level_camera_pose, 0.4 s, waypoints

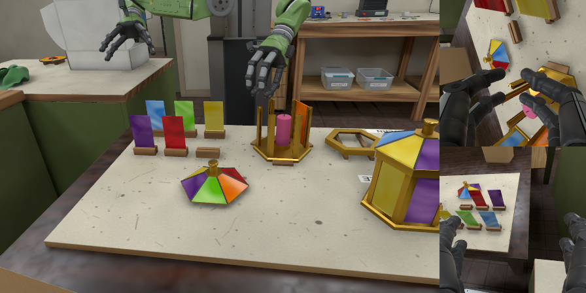R -293 154 941, 4 50 -86, -100 9 1, 126, tips 18 -74 147, 18 74 147, -18 74 147, -18 -74 147. L 92 229 732, -43 68 -59, 41 73 55, 18, tips 18 17 146, 18 -17 146, -18 -17 146, -18 17 146. Base. Camera 395, -2 48 88, 100 4 0
R427539485504550414400509501126t500500500i500500500m500500500r500500500 L523557433457568441541573555018t500500500i500500500m500500500r500500500 B500500500

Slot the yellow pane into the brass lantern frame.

L516557434443569456575566507018
